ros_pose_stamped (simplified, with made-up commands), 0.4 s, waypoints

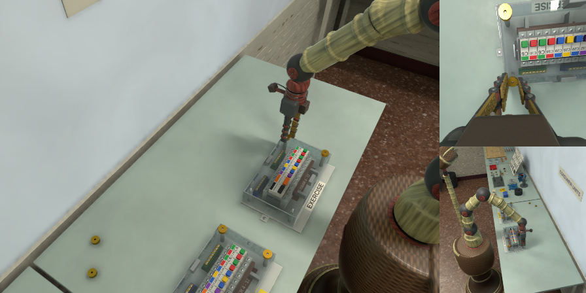R 465 -206 84, 0 0 -100, 26 97 0, 23. Base. Camera 394 687 975, 23 -63 -74, -94 -34 0
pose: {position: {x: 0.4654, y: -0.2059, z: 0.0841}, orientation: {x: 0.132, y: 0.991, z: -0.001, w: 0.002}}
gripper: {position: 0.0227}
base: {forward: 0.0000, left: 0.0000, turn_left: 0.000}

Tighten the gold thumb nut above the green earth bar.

pose: {position: {x: 0.4648, y: -0.2071, z: 0.0858}, orientation: {x: -0.079, y: 0.997, z: -0.003, w: 0.005}}
gripper: {position: 0.0329}
